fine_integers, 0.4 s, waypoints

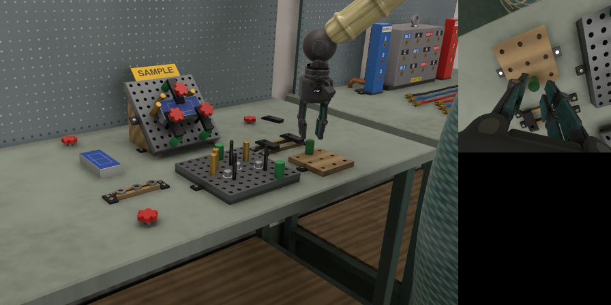R 667 -52 86, 1 -1 -100, 46 89 0, 33. Base. Camera -300 753 489, 81 -46 -36, -48 -88 3
66722,-5220,8618,7397,30428,-53,3327,0,0,0

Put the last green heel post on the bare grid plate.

66785,-5256,5251,7395,30407,-65,3327,3,0,0
